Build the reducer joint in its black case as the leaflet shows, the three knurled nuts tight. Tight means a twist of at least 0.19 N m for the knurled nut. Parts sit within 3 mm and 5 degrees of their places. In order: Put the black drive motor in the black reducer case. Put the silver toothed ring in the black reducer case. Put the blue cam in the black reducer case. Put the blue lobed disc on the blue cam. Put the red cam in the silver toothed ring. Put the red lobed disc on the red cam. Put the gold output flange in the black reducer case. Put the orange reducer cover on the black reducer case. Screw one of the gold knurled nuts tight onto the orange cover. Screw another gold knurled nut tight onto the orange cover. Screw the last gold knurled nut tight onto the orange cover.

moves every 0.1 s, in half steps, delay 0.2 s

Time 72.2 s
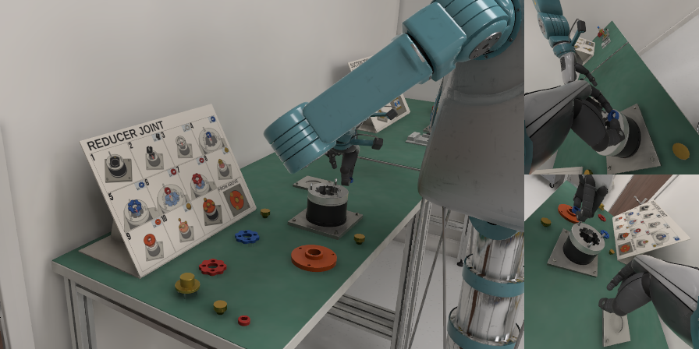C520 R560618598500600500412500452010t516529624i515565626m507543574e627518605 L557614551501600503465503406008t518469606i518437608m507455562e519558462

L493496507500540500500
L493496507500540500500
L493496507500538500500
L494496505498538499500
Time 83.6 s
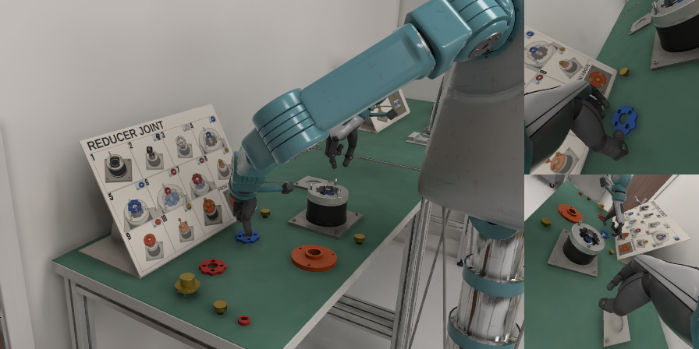C520 R560618598500600500412500452010t516529624i515565626m507543574e627518605 L496637532499600502524502403033t516487609i515420610m506457574e516552448

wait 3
L505508503
L508518506
L508524506
L503526502
L502522501
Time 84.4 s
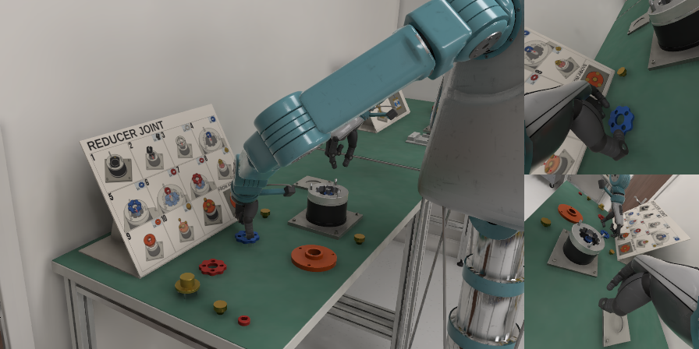C520 R560618598500600500412500452010t516529624i515565626m507543574e627518605 L498640533500600502524502403033t516487609i515420610m506457574e517554450

L500516500
L500508500
L500504500t501496498i501502498
L500504500t501494498i501505498
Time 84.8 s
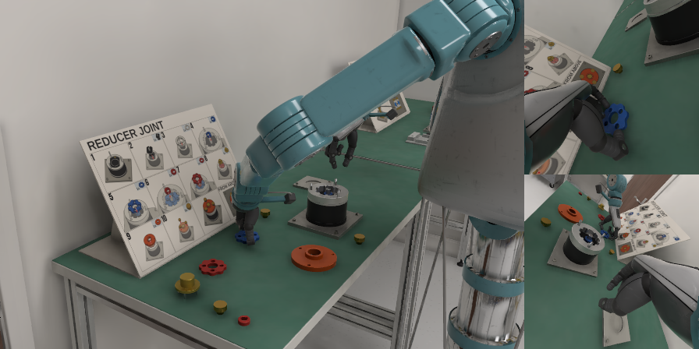C520 R560618598500600500412500452010t516529624i515565626m507543574e627518605 L498644533500600502524502403033t516487609i515420610m506457574e518555451

L500506500
L500506500t499500500i500501500
L500508500t499497500i500503499m500500499
Lt499495500i500505499m500500497
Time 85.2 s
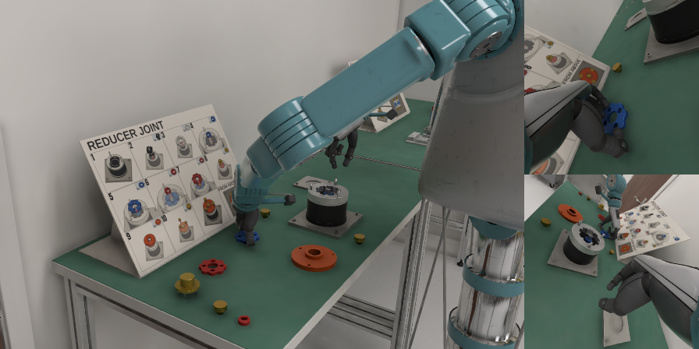C520 R560618598500600500412500452010t516529624i515565626m507543574e627518605 L498645533499600502524502403030t516484607i516422608m506457574e518555452

L500504500
L500498500t500494499i501505499m500500497
L500492500m500500497
L500484500m500500497
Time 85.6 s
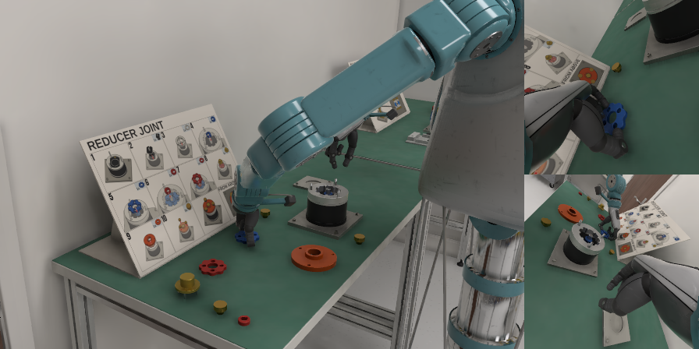C520 R560618598500600500412500452010t516529624i515565626m507543574e627518605 L498644533499600502524502403030t516484608i516422608m506456570e518556452

L500476500
L500470500m500500497
L500466500
L500476500m500500497
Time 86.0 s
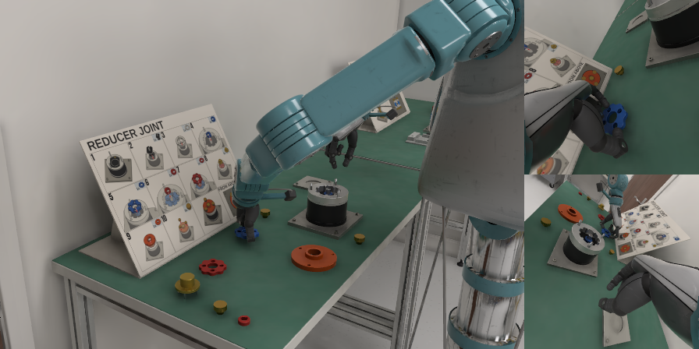C520 R560618598500600500412500452010t516529624i515565626m507543574e627518605 L498640533499600502524502403030t516484607i516422608m506456567e517554449

hold
L500498500m500499498
hold
hold
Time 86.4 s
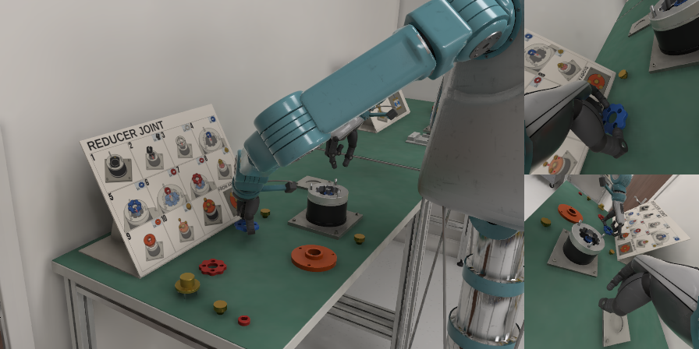C520 R560618598500600500412500452010t516529624i515565626m507543574e627518605 L498637533499600502524502403030t516484607i516422608m506456564e517552448

hold
L511494505500498500500
L522486511501492498500
L539474520501484498500
L555462529501478498500
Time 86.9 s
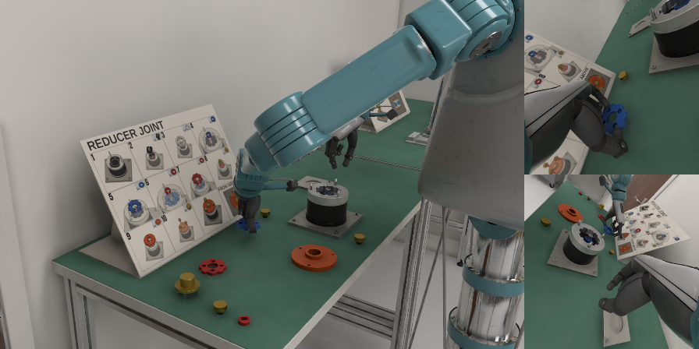C520 R560618598500600500412500452010t516529624i515565626m507543574e627518605 L501635534500600503528502404030t516484607i516422608m506455564e517553447

L562456534502472497500
L563454535504470498500
L566454535504472498500
L566454535503472500500e522530525
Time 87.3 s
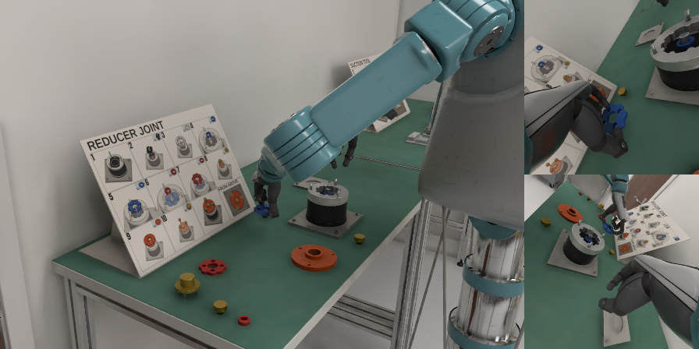C520 R560618598500600500412500452010t516529624i515565626m507543574e627518605 L512627541501600504544503410030t516484607i516422608m506455564e522560446

L566456535501472498500
L566456535502472497500
L566456535504472498500
L566454535503472500500
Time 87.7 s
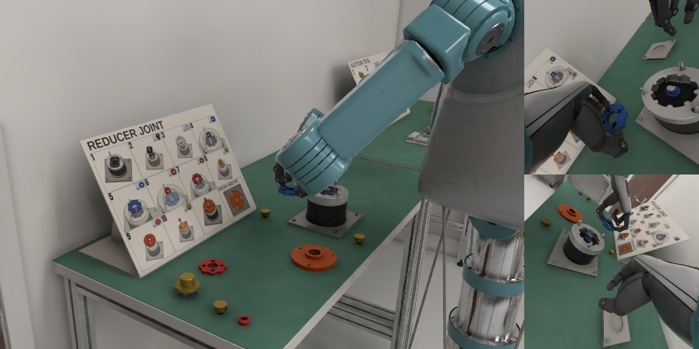C520 R560618598500600500412500452010t516529624i515565626m507543574e627518605 L527617548502600507561504421030t516484607i516422608m506455564e527567453

L568462536503470500500
L566472535503472500500
L558496529501476498500e544526556
L547518523501482498500e537520541
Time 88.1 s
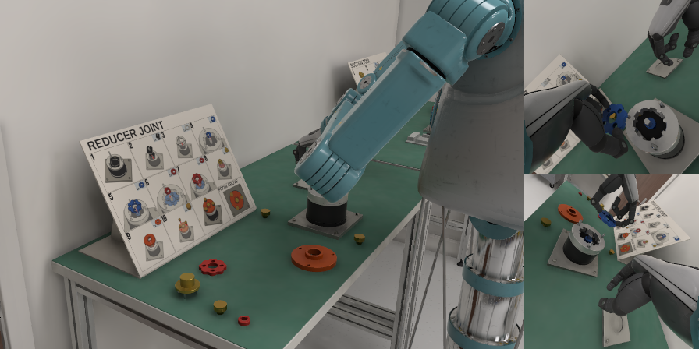C520 R560618598500600500412500452010t516529624i515565626m507543574e627518605 L541609555501600510577506436030t516484607i516422608m506455564e537574465

L528538515503488500500e529516521
L516548509500494500500e524512505
L505548503500498500500e517508497
L502540501e509506494
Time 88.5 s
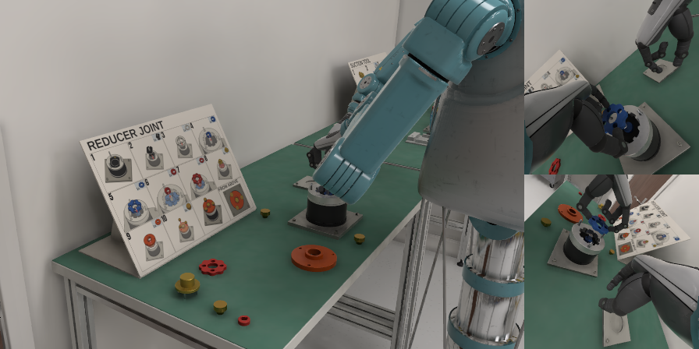C520 R560618598500600500412500452010t516529624i515565626m507543574e627518605 L548616559500599511583506444030t516484607i516422608m506455564e544578471

L501524498
hold
hold
L500500500
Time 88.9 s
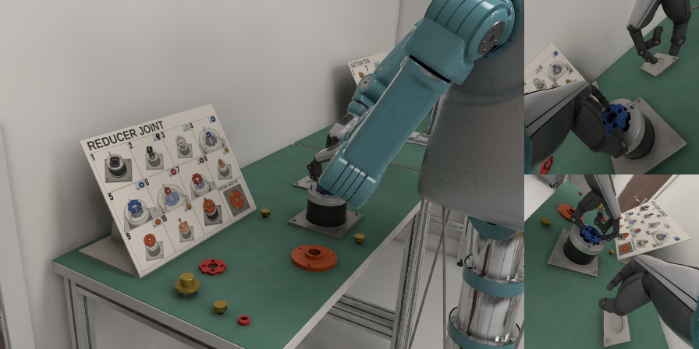C520 R560618598500600500412500452010t516529624i515565626m507543574e627518605 L548621559500599511583506444030t516484607i516422608m506455564e545579470

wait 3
L500502500503500500500
L500504500504502501500
L500506500
L500508500502500501500
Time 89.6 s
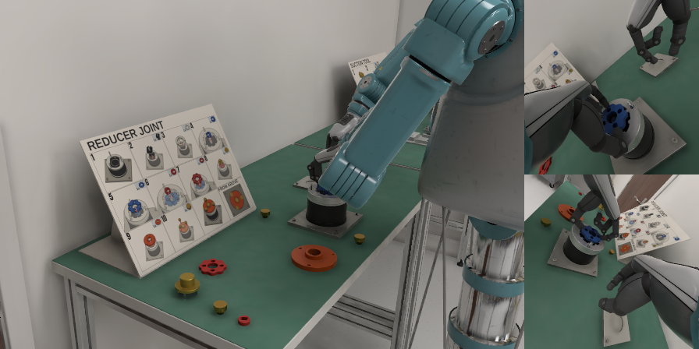C520 R560618598500600500412500452010t516529624i515565626m507543574e627518605 L548622559500599513582507444030t516484607i516422608m506455564e545579469

L500506500
Lt502494499i500505499m500499499
hold
hold
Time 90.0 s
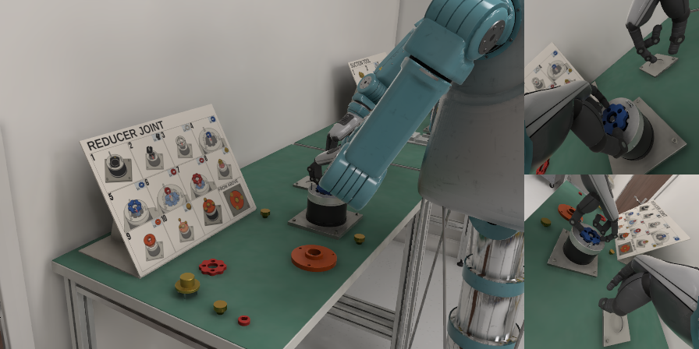C520 R560618598500600500412500452010t516529624i515565626m507543574e627518605 L548623559500599513582508444030t516484607i516422608m506455563e545579469

hold
hold
L501498498500502500500
hold
L500500500
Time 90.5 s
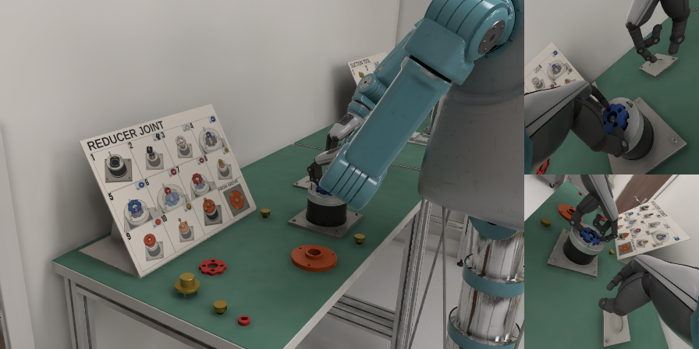C520 R560618598500600500412500452010t516529624i515565626m507543574e627518605 L548622559500599513582508443030t517483607i516422608m506454563e545579468

Lt499495499
hold
hold
L500500500500504500500
L500502500500506500500
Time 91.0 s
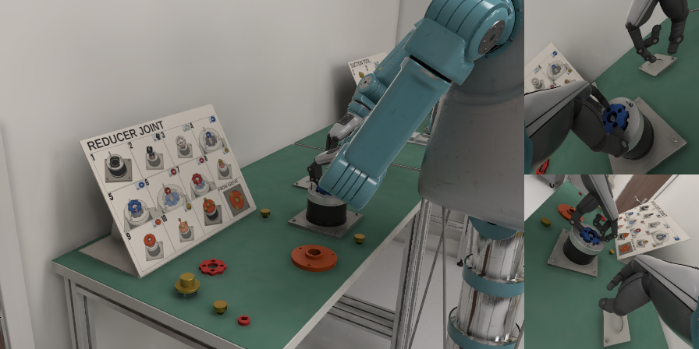C520 R560618598500600500412500452010t516529624i515565626m507543574e627518605 L548623559500599513582507443030t517483607i516422608m506454563e545579468

L500502500500506500500
hold
hold
hold
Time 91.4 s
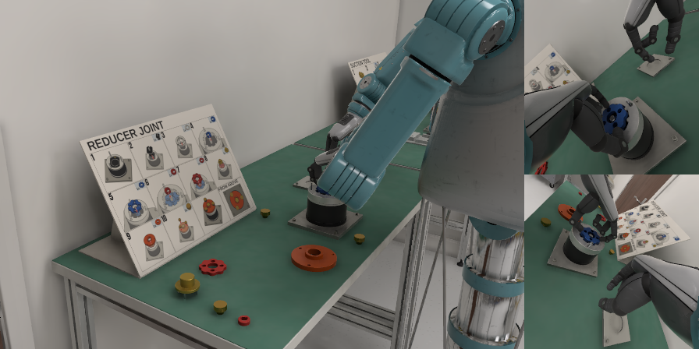C520 R560618598500600500412500452010t516529624i515565626m507543574e627518605 L548623559500599513580507440030t517483607i516422608m506454563e544579468

hold
L498496499t500498500i500503500
L498494499t500501500i500501500
Li500499501
L500496500t500502500i500498503
L500492500t499505504i500496505m500501502
